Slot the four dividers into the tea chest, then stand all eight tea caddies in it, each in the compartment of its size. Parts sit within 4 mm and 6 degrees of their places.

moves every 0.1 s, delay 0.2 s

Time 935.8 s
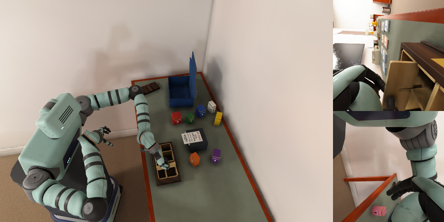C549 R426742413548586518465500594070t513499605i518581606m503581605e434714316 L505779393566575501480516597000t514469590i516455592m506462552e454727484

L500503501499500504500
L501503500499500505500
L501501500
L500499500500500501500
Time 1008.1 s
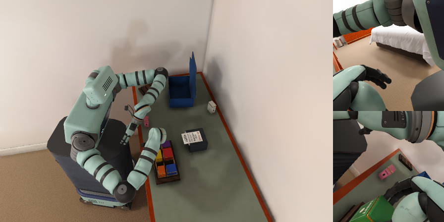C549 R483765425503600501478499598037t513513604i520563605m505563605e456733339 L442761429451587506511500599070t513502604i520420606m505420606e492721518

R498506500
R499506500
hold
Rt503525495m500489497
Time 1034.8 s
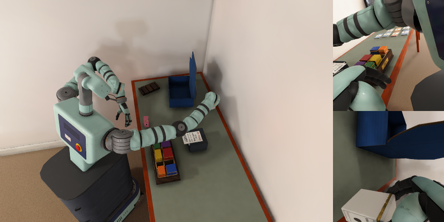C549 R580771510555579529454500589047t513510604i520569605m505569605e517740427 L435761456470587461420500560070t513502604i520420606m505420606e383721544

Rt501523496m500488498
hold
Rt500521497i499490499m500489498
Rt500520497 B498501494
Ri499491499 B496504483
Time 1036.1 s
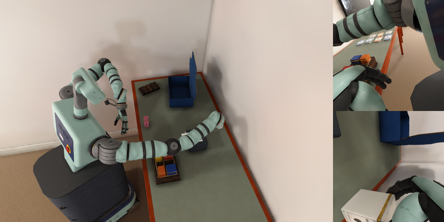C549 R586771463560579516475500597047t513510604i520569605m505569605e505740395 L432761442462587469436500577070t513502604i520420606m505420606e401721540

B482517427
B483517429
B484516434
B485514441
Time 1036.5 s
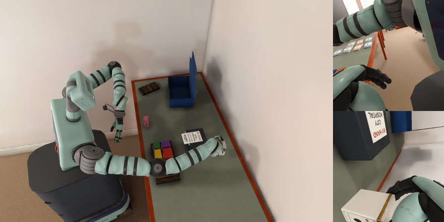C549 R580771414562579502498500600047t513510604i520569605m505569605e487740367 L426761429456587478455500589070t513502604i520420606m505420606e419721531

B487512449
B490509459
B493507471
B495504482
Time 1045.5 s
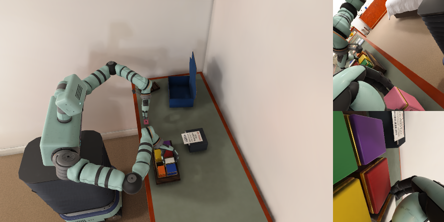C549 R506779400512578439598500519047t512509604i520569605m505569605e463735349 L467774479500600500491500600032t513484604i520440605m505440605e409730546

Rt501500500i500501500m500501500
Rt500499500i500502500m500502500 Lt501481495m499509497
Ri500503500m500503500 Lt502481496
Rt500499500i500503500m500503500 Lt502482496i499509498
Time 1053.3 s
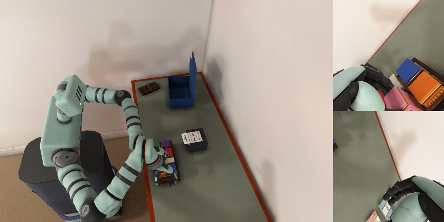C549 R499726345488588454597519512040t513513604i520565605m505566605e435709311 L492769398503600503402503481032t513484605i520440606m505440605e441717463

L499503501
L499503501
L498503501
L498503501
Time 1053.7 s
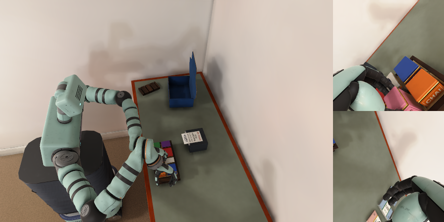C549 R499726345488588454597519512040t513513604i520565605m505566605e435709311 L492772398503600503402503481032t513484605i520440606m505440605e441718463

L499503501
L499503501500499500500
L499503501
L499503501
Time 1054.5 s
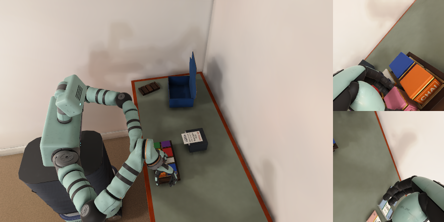C549 R499726345488588454597519512040t513513604i520565605m505566605e435709311 L492776398503600503402503480032t513484605i520440606m505440605e441721462

L499503501
L500503501500500501500t503479495
L500499501500500500500
hold
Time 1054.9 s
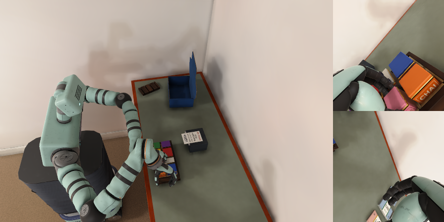C549 R499726345488588454597519512040t513513604i520565605m505566605e435709311 L492776398504600503402504480032t513485605i520440606m505441605e441721462

L499499501
hold
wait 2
L499499501500500502500t501481496i499509498m500508498
L498499501t501492499i499504499m500503499
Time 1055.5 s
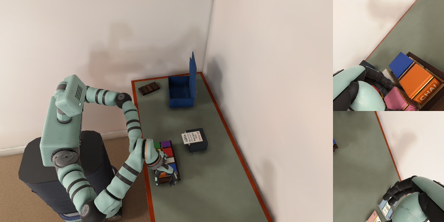C549 R499726345488588454597519512040t513513604i520565605m505566605e435709311 L492776398504600504402505480032t514485605i520440606m505441605e441721462

Lt500501500i500499500m500499500
Lt500501500i500499500
Lt500501500i500498500m500498500
L498499501t500502500i500498500m500497500
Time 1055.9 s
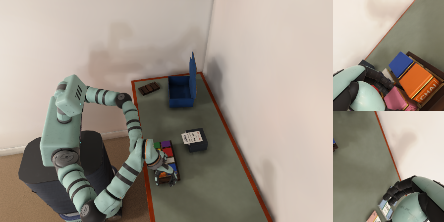C549 R499726345488588454597519512040t513513604i520565605m505566605e435709311 L492776398503600504402503480034t513486605i520439606m506440605e441721462

Lt500504500i500495500m500494501
L498499501t500503500i500495500m500493501
Lt500500499m500492501
Lt500498500m500493501
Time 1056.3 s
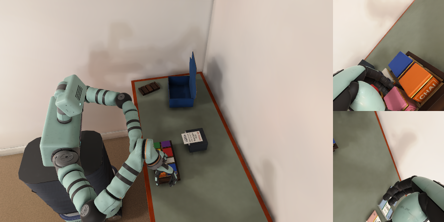C549 R499726345488588454597519512040t513513604i520565605m505566605e435709311 L492776398503600504402503481039t513489605i520437606m506439604e441721462

Lm500493501
hold
Li500498500m500493501
Lm500492501
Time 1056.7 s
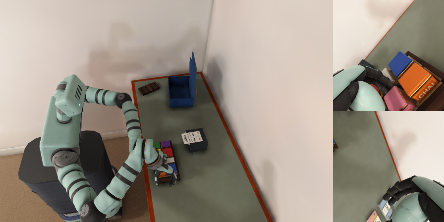C549 R499726345488588454597519512040t513513604i520565605m505566605e435709311 L491776398503600504402503481041t513489605i520434606m505436605e441721462

hold
Lm500492501
Lm500492501
hold
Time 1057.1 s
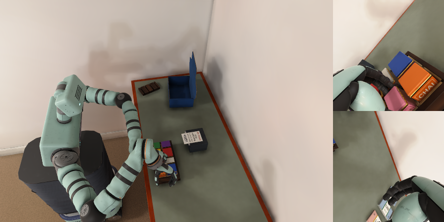C549 R499726345488588454597519512040t513513604i520565605m505566605e435709311 L491776398503600504402503481041t513488605i520434605m505435605e441721462

Li500498499m500491501
hold
hold
hold
hold
Li500498501m500491502
hold
Lm500490502
hold
Li500499500m501490501
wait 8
Li500500501m500489501
hold
hold
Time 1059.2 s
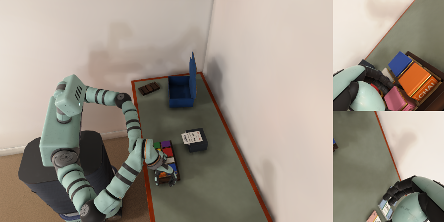C549 R499726345488588454597519512040t513513604i520565605m505566605e436709311 L491776398503600504402503481042t513488605i520433606m505434605e441721462

Li500500499
Lm500489500
hold
hold
Lm501489501
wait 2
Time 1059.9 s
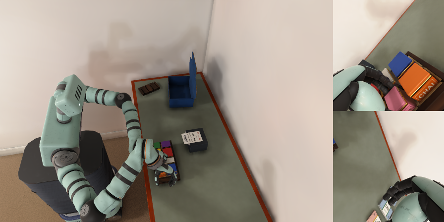C549 R499726345488588454597519512040t513513604i520565605m505566605e436709311 L491776398503600504402503481042t513488605i520433605m505433604e441721462

L501494502m501490502
L501485502t499503500i500497501m501486502
L499472502499500500500t499507500i500493500m500482500
L494462504m500492499
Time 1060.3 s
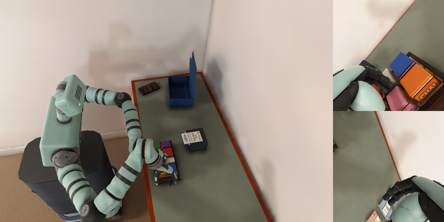C549 R499726345488588454597519512040t513513604i520565605m505566605e436709311 L491774398503600504402503480044t513488605i520433605m506430606e441720462

L482465511m499504499
L470474519i500498500m499508500
L465483524m500507500
L466488524
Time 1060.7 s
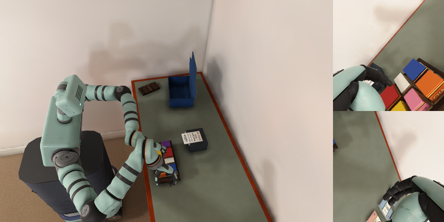C549 R499726345488588454597519512040t513513604i520565605m505566605e435709311 L487761401503600503402504481058t512495605i520427605m506421605e441712466

L474493517
L483495511
L491497506
hold
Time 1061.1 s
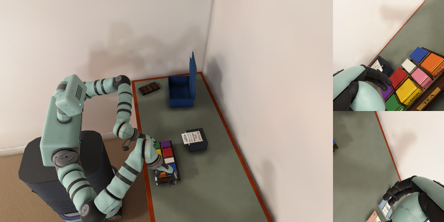C549 R499726345488588454597519512040t513513604i520565605m505566605e435709311 L474757409503600502402504481057t512495605i520426605m506426605e440703477

hold
hold
hold
hold
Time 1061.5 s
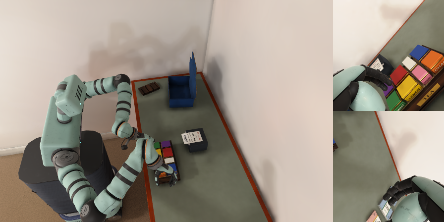C549 R499726345488588454597519512040t513513604i520565605m505566605e435709311 L473756410503600503402503480057t512495605i520426605m506426605e439702478

hold
hold
hold
hold
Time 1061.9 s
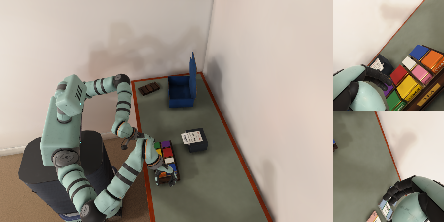C549 R499726345488588454597519512040t513513604i520565605m505566605e435709311 L473756410503600503402503480057t512495605i520426605m506426605e439702478

hold
hold
hold
hold
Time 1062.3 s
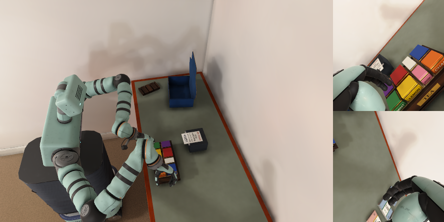C549 R499726345488588454597519512040t513513604i520565605m505566605e435709311 L473756410503600503402503480057t512495605i520426605m506426605e439702478

done
